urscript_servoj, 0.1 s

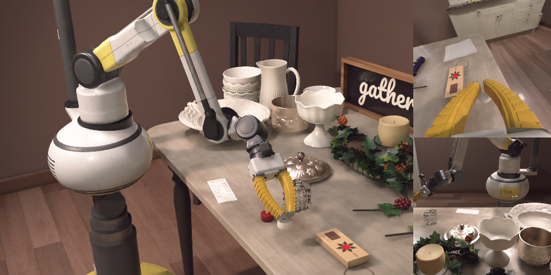R joints 56 59 160 -40 51 -126, 318 -654 86, -6 -80 -60, -100 8 0, 8. Torso joints 134. Camera -337 -1812 867, 34 86 -39, 92 -39 -7
servoj([0.9709, 1.0268, 2.7891, -0.7035, 0.8945, -2.2034])
rq_move(236)
set_torso([0.134])

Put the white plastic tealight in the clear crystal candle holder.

servoj([0.8905, 0.9431, 2.7661, -0.7393, 0.9362, -2.1441])
rq_move(238)
